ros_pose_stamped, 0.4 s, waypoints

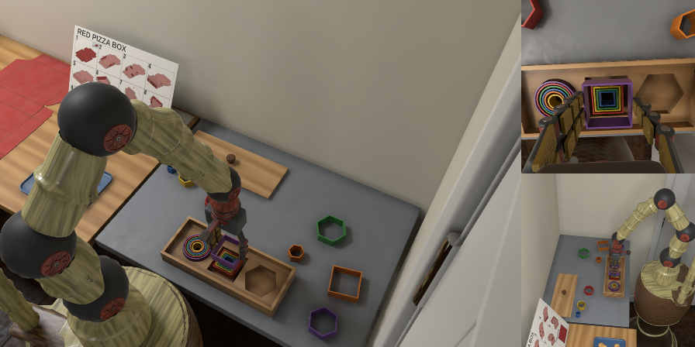R 337 -145 101, 1 0 -100, -16 -99 0, 69. Base. Camera -272 -452 1253, 59 21 -78, 34 -94 0
pose: {position: {x: 0.3369, y: -0.1455, z: 0.1013}, orientation: {x: 0.997, y: -0.079, z: 0.003, w: 0.001}}
gripper: {position: 0.0691}
base: {forward: 0.0000, left: 0.0000, turn_left: 0.000}

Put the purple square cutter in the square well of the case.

pose: {position: {x: 0.3293, y: -0.1417, z: 0.0857}, orientation: {x: 0.997, y: -0.079, z: -0.001, w: 0.000}}
gripper: {position: 0.0642}
base: {forward: -0.0001, left: 0.0000, turn_left: 0.000}
